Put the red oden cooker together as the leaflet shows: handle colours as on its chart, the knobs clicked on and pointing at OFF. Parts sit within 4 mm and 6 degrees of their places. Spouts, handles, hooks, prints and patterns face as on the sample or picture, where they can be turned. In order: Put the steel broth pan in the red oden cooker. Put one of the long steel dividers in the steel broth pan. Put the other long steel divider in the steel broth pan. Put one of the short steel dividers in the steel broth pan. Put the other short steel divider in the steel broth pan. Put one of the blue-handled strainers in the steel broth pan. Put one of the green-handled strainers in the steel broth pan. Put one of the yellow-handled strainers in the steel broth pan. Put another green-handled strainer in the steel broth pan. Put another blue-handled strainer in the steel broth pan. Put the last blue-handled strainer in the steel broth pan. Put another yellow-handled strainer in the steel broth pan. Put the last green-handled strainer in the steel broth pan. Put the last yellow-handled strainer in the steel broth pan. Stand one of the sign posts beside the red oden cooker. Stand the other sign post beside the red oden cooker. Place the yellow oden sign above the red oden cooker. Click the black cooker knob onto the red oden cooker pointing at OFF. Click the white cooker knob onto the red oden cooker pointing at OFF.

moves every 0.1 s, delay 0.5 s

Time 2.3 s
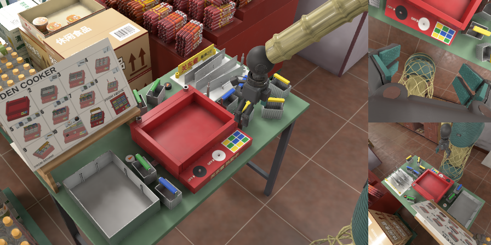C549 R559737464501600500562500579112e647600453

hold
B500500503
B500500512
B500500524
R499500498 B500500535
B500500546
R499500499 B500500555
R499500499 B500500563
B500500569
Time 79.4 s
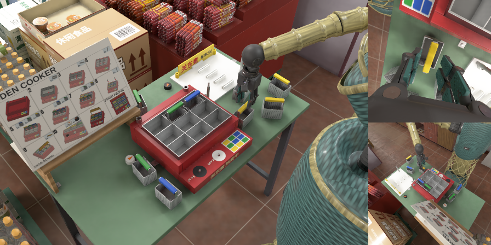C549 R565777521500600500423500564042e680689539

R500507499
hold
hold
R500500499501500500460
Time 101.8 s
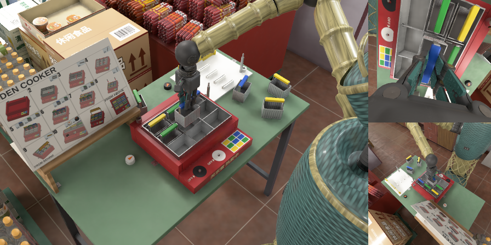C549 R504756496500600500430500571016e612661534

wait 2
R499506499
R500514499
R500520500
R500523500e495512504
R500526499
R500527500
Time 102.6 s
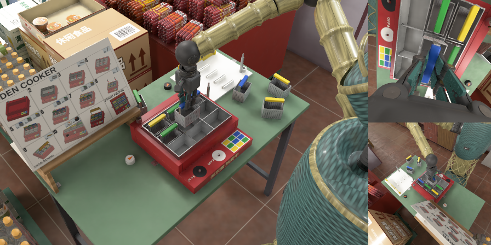C549 R504755496500600500430500571016e612661534

R500524499
R500518499
R500513499e497509503
R501509500e499508503
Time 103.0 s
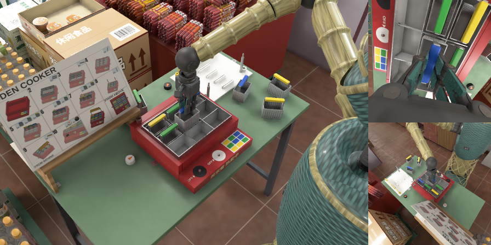C549 R504764496500600500430500571016e609664535

Re500503501
R500501500
hold
hold
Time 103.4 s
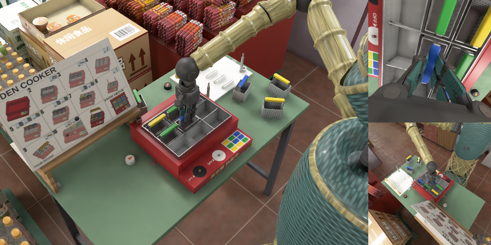C549 R504774496500600500430500571016e606668536

R500501499499500500516
hold
R500501500
hold
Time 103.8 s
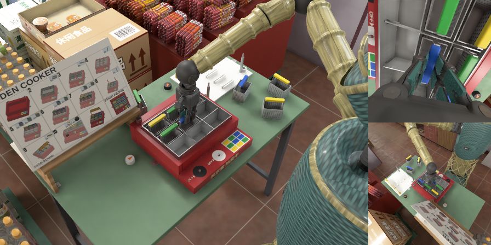C549 R504776496500600500430500571016e606669536

R500492500
R500479500
R503472502
R508474507e517491501
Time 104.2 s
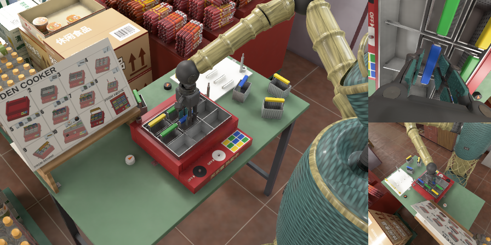C549 R504777496500600499430501571032e606670536

R518485518500499500510e528499506
R530498531500498500500e540507510
R539507541500496500500e549513512
R543508545501494500500e554516512
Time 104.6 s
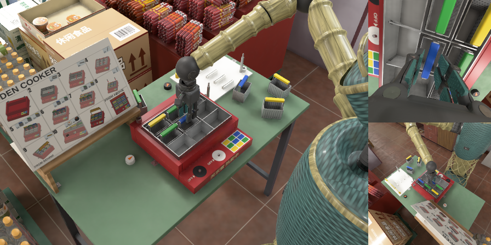C549 R504771497500600499430500571032e607668536

R545509545501493500500e556519510
R545509545500493499500e555519507
R545509546500493499500e554520504
R545508546501493499500e553520501
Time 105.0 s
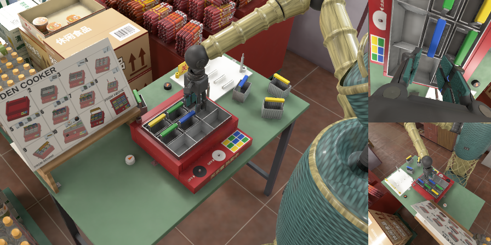C549 R514766507500600500428500569042e620667538

R545509545501493500500e550519498
R544508545501493500500e548522497
R544508545501493499500e546522495
R544509545501493499500e540523494
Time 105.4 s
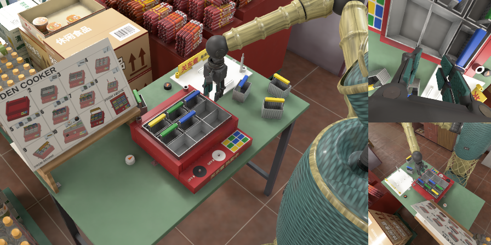C549 R534770527500600499421500562042e644675542

R537507539501495499500e533521494
R527504528e522513495
R515502516
R505500506
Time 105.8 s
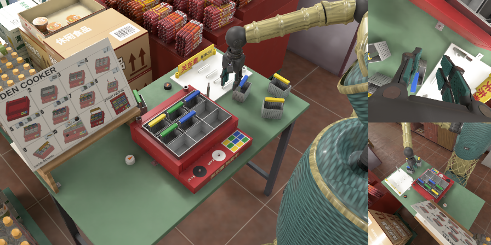C549 R553774547499600500415500553042e667684542

R500499500
hold
hold
R500511500
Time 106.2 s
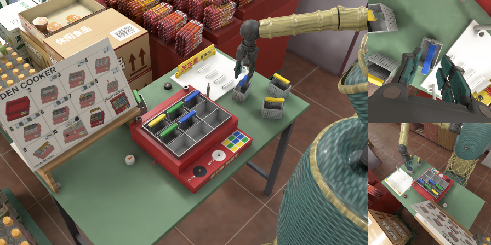C549 R568777562500600500412500548042e682693539

R500522500
R499525500
R499520499
R500511498
